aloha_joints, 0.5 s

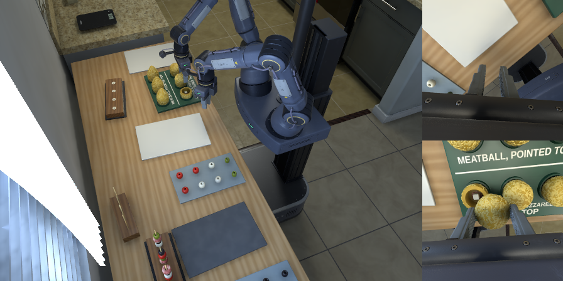R joints 15 14 12 115 -29 53 16, 385 -271 117, 0 0 -100, -1 -100 0, 55. L joints -34 32 9 103 -23 60 6, 364 -21 154, 0 -1 -100, -77 -64 0, 22. Torso joints 535. Base. Camera 721 954 1191, -23 -58 -78, -93 37 0
[-0.587, 0.560, 0.161, 1.804, -0.395, 1.054, 0.102, 0.20, 0.265, 0.249, 0.216, 2.009, -0.515, 0.933, 0.274, 0.50, 0.535, 0.000, 0.000, 0.000]

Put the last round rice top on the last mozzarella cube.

[-0.563, 0.513, 0.140, 1.860, -0.391, 1.033, 0.125, 0.20, 0.183, 0.309, 0.232, 2.026, -0.547, 0.903, 0.412, 0.48, 0.535, 0.000, 0.000, 0.000]
